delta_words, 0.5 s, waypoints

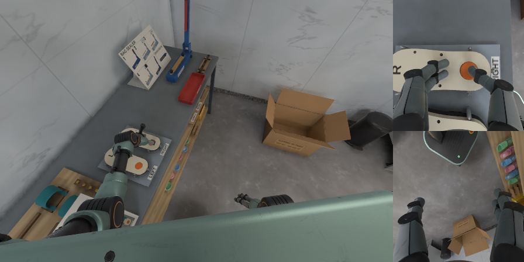R 221 722 73, -1 100 6, -63 -5 77, 126, tips 0 -75 146, 12 74 147, -12 74 147. L -279 800 457, 9 86 50, 93 11 -35, 35, tips 0 26 144, 12 -25 145, -12 -27 146. Base. Camera 1678, 0 84 54, 100 0 0

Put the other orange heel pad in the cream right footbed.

R left 1 tipaway 0 L left 14 down 10 away 3 tipaway 0 open 11t500506501i500494501m500496501 B499500500
